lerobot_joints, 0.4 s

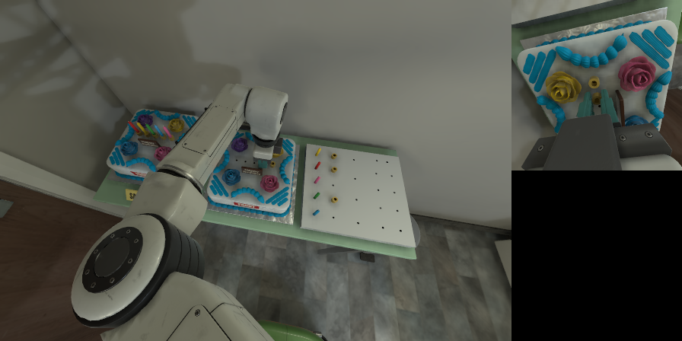R joints -72 71 96 80 -71 -82 79, 786 230 70, 0 0 -100, -100 0 0, 17. Torso joints 506. Base. Head 10 64. Camera 503 206 580, 43 8 -90, 17 -99 0
{"j1.pos": -71.8, "j2.pos": 70.6, "j3.pos": 95.6, "j4.pos": 80.5, "j5.pos": -71.5, "j6.pos": -81.8, "j7.pos": 79.3, "grip.pos": 19, "t1.pos": 506.3, "forward.pos": 0.0, "left.pos": 0.0, "turn_left.pos": 0.0, "pan.pos": 9.9, "tilt.pos": 64.0}

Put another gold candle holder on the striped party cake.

{"j1.pos": -71.7, "j2.pos": 70.1, "j3.pos": 95.8, "j4.pos": 79.9, "j5.pos": -71.1, "j6.pos": -81.3, "j7.pos": 79.5, "grip.pos": 25, "t1.pos": 506.3, "forward.pos": 0.0, "left.pos": 0.0, "turn_left.pos": 0.0, "pan.pos": 9.9, "tilt.pos": 64.0}
